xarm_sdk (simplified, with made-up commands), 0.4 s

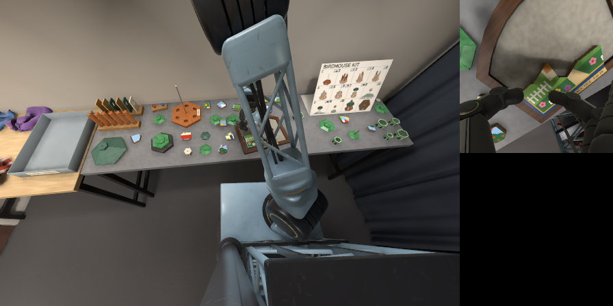R 517 62 63, -6 -13 -99, -51 -85 14, 39, tips 0 -32 158, 30 124 157, 0 30 160, -30 121 160. Base. Head -2 63. Camera 3 199 803, 45 -1 -89, -3 -100 0
arm.set_servo_cartesian([516.7, 62.1, 63.0, 171.7, -0.8, -31.0])
arm.set_gripper_position(218)
arm.move_thumb(0.0, -32.4, 158.0)
arm.move_index(30.3, 124.2, 157.3)
arm.move_middle(0.0, 29.8, 159.8)
arm.move_ring(-30.3, 121.4, 159.9)
base.move(0.0, 0.0, 0.0)
head.move(-1.8, 63.0)

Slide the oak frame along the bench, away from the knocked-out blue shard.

arm.set_servo_cartesian([522.5, 53.4, 66.2, 177.1, 0.2, -21.4])
arm.set_gripper_position(267)
arm.move_thumb(0.0, -36.4, 158.0)
arm.move_index(30.3, 124.5, 157.7)
arm.move_middle(0.0, 34.9, 159.9)
arm.move_ring(-30.3, 124.4, 157.0)
head.move(-1.6, 63.0)
